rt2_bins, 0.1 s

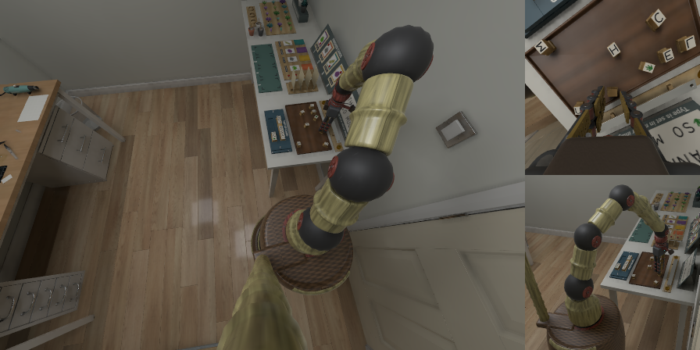R 541 -310 61, 1 0 -100, 83 -56 1, 31. Base. Camera 32 173 869, 36 -9 -93, -25 -97 0

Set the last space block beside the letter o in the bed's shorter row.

0 128 128 128 128 128 128 195 128 128 128
